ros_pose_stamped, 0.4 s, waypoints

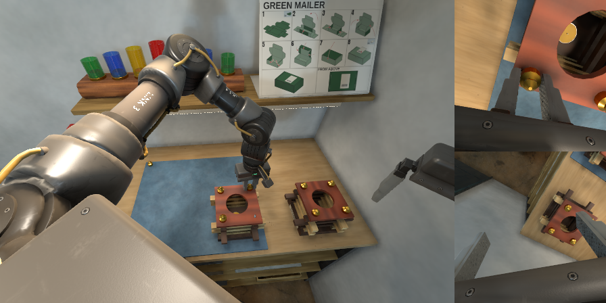R 404 -157 468, 0 0 -100, 19 98 0, 110. L 498 178 171, 0 0 -100, -69 72 0, 25. Base. Head 32 46. Camera 119 42 764, 59 37 -72, 53 -85 0
right_pose: {position: {x: 0.4037, y: -0.1567, z: 0.4679}, orientation: {x: 0.098, y: 0.995, z: 0.001, w: 0.000}}
right_gripper: {position: 0.1100}
left_pose: {position: {x: 0.4983, y: 0.1782, z: 0.1708}, orientation: {x: -0.374, y: 0.927, z: 0.000, w: 0.002}}
left_gripper: {position: 0.0250}
base: {forward: 0.0000, left: 0.0000, turn_left: 0.000}
head: {pan: 0.555, tilt: 0.800}

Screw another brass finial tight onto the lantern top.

right_pose: {position: {x: 0.4038, y: -0.1567, z: 0.4680}, orientation: {x: 0.098, y: 0.995, z: 0.001, w: 0.000}}
left_pose: {position: {x: 0.4983, y: 0.1776, z: 0.1694}, orientation: {x: -0.666, y: 0.746, z: 0.001, w: 0.001}}
left_gripper: {position: 0.0400}
